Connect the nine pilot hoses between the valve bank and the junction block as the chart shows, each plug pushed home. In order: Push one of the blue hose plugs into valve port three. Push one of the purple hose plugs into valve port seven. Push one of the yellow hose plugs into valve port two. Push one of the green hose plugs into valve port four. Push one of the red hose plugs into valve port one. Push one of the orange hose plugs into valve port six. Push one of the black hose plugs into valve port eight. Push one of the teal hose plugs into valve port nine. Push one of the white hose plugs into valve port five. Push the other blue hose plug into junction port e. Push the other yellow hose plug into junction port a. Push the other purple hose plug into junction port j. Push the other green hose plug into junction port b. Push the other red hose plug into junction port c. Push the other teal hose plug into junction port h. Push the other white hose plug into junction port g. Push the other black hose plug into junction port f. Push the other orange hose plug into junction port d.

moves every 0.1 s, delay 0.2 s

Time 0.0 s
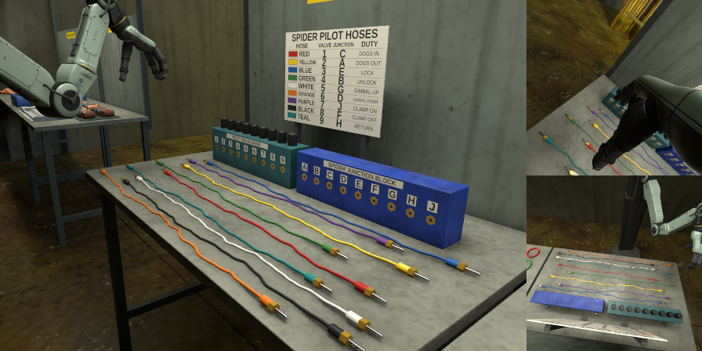C517 R396516603500600500570500572115t519487648i527625649m505626650r484626645e356528534

hold
Rm500498500
Ri497500500m500477498r500488501
Ri495500500m501448482r500451492
Ri494500499m502437455r502431465
Ri495500499m502456451r503443438
Rm502483467r504475447
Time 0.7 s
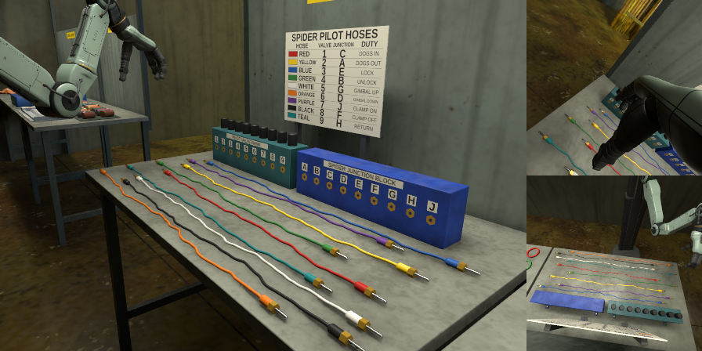C517 R396516603500600500570500572090t519487647i522623649m506570628r483573633e356528534

Rm501496487
Rm500499493r500500492
Rm500500494
R500498500m500500496
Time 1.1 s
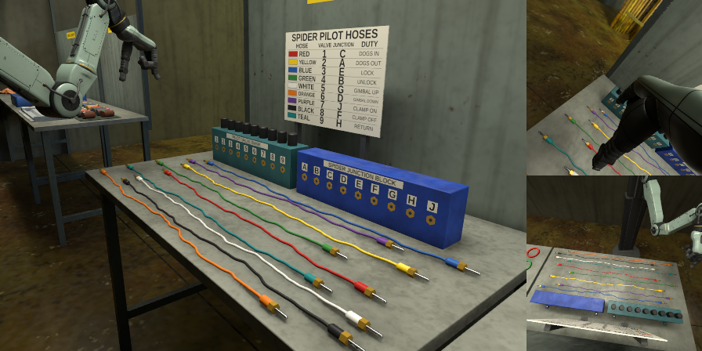C517 R396516603500600500570500572080t520487647i520620650m508553595r487548581e356528534

R500493500e500493500
R500487500e500487499
R500481500e500481500
R500477499e501478501
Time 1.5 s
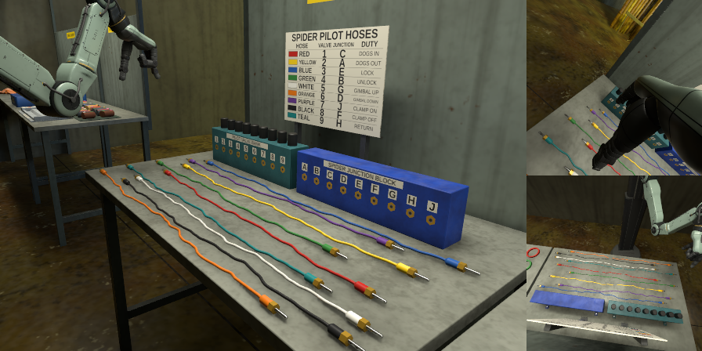C517 R396513603500600500570500572080t520487647i520620650m508553590r487548580e356525534

R500474500e501476502
R500476500e501477501
R500478500e500478501
R500479500e500479500
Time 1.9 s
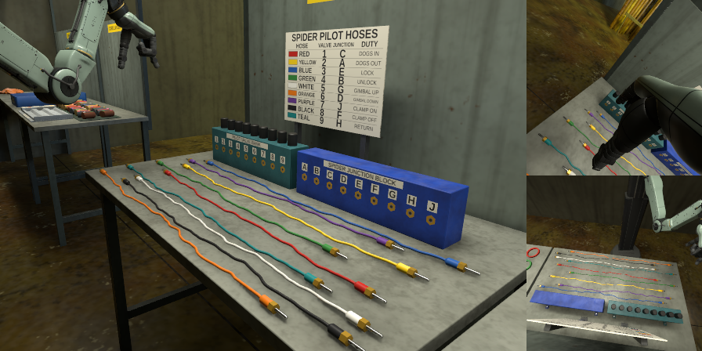C517 R396503603500600501570499572080t520487647i520620650m508553590r487548580e357515534

R500479500e500479500
R500480500e500480500
R500482500e500482499
R500482500e500482499
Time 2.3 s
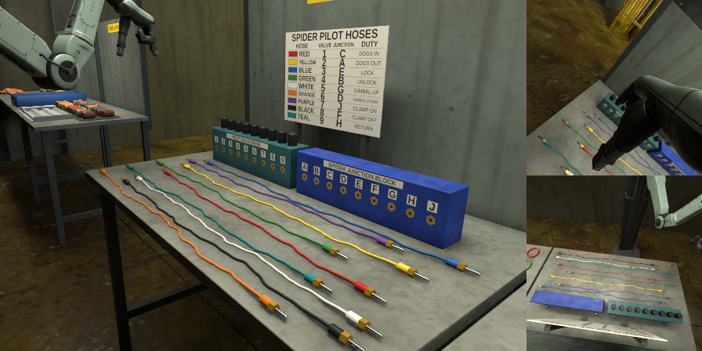C517 R396493603500600500570500572080t520487647i520620650m508553590r487548580e357506535

R500481499e500481500
R500481499e500481500
R500481500e500481500
R500481500e500481500
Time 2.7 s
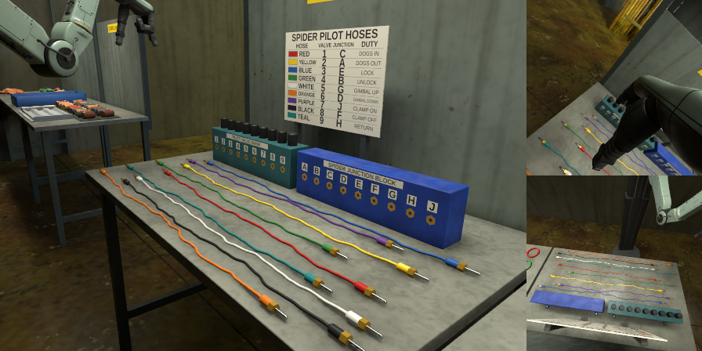C517 R396485603500600500570500572080t520487647i520620650m508553590r487548580e357498534

R500483500e499482499
R500488500e498485497
R500494500
hold
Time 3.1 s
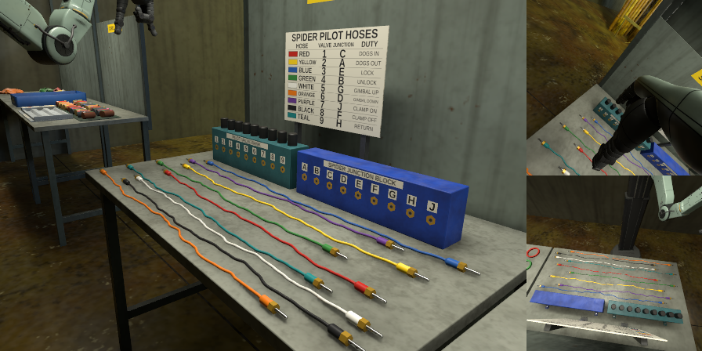C517 R396477603500600500570500572080t520487647i520620650m508553590r487548580e357490534

hold
hold
hold
R499492499504500497500t500501500i500501500
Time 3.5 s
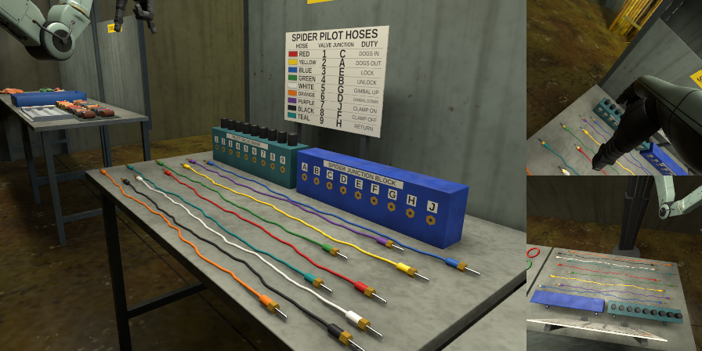C517 R396477603500600500570500572080t520487647i520620650m508553590r487548580e356490534

R496488498507500495500t500504501i500498500
R486499494507500496500t500507501i500494500
R476514491507501498500t500509501i500491500
R471527488504501500500t500510500i500491499
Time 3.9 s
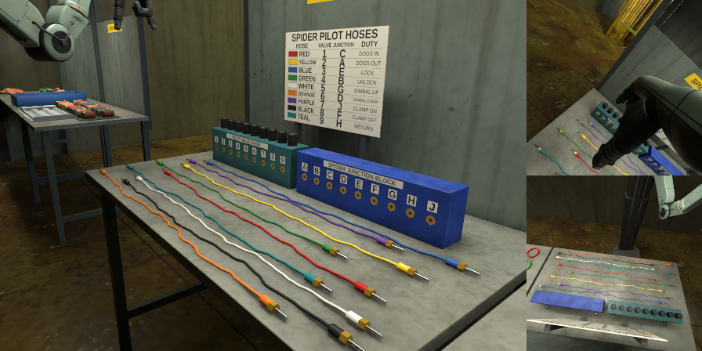C517 R395474603505600507569491571076t520490648i520618650m508553590r487548580e354493532

R470535487501501502500t500510500i500490500
R471537485500502504500t500510500i500490497
R471537484499502505500t500510499i500490491
R471537486499502504500t500510495i501491487
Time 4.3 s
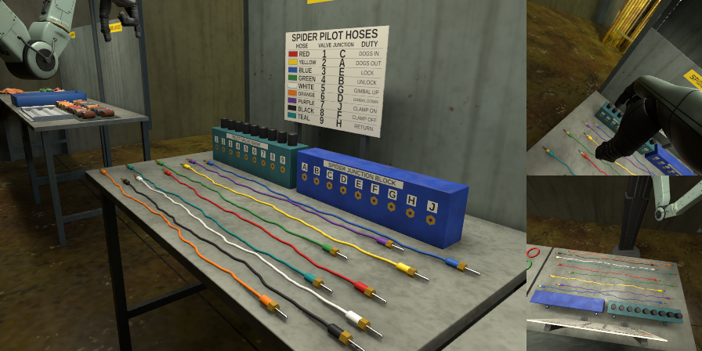C517 R382486598504599512571488570057t520503649i520605650m508553590r487548580e343506521

R471537487499502504500t500510487i502492484
R470537487499501504500t502511482i502491490
R470537487499501503500t502508486i502491495
R470537486499502503500t501508493i501491499
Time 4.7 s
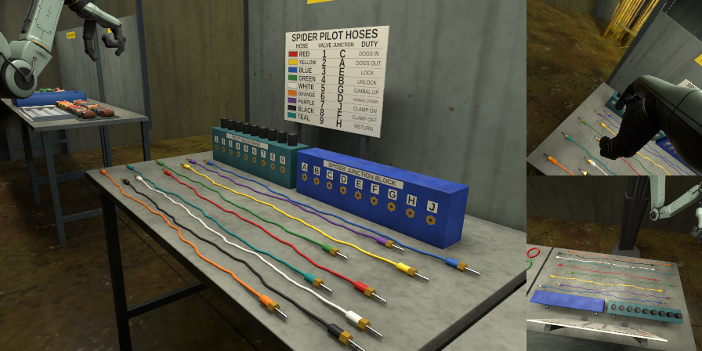C517 R367505591498599512574493567032t521519636i522589631m508553590r487548580e334516508

R471537485499502503500t500509498i500495500
R470537485499501503500t500503501i500499500
R470536486499501503500t500503498i501494497m500500498r500501498
R470537487499502502500t500496499i500498500m500500501r500501500
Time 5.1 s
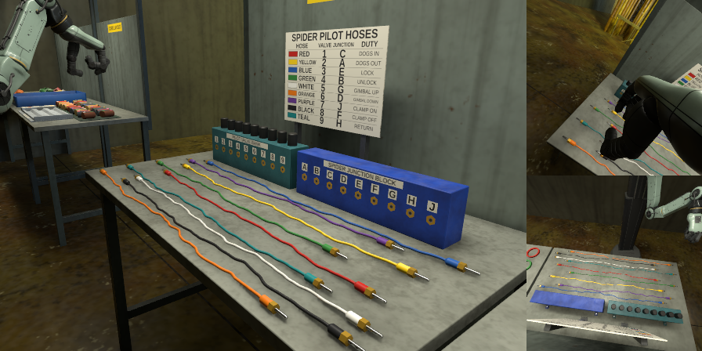C517 R356519586495599511575497566019t522529629i523581631m508553590r487548580e326523493

R470537487499501502500t500499500i500500501m500500501r500500501
R470537486500501502500t500503501m500500501
R470537485
R470537485500500501500t500502499i500498499
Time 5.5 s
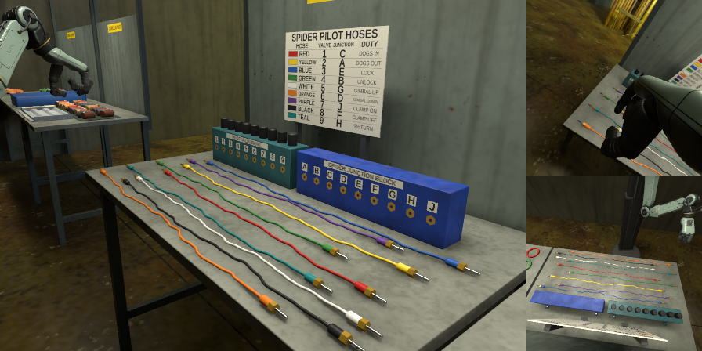C517 R342536580492599510577500564019t522527629i523580630m508552590r487549580e322526478

R470537486t501507497i501492497m500500497r500500497
R470537487t500502500i500501500m500500499r499500500
R470537487m500500501r500500501
R470537485500499501500
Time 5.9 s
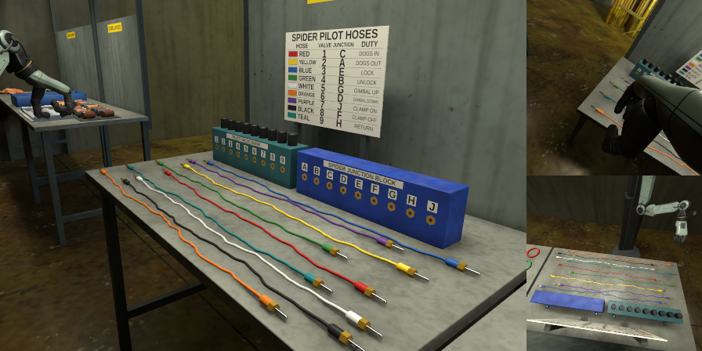C517 R328552574492599510577500564011t522534627i524575629m508552588r487548578e321528465

R472535484501498501500
R478529486
R485520489
R493510494500499500500
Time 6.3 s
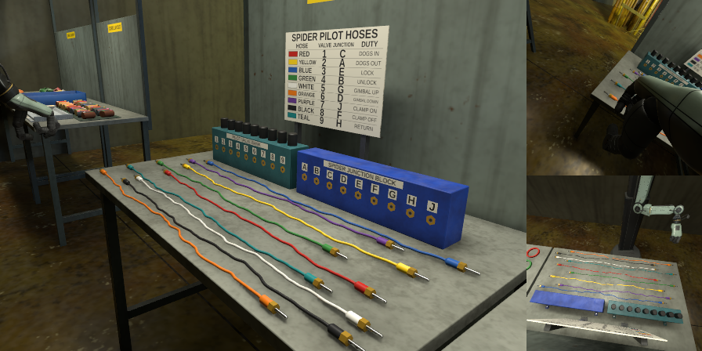C517 R315569567491599511576500565014t522533629i523580630m508552590r487548580e323527457

R498504498
hold
hold
hold
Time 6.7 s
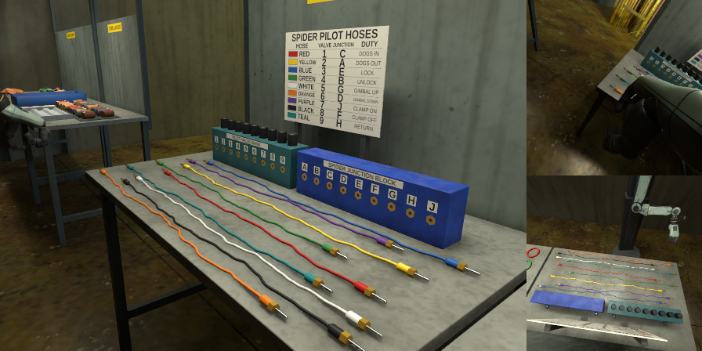C517 R313572566491599511576500565014t522533629i523580630m508552590r487548580e323527455

B504500497
B512500492
B522500485
B530499479
R503501502 B537499474
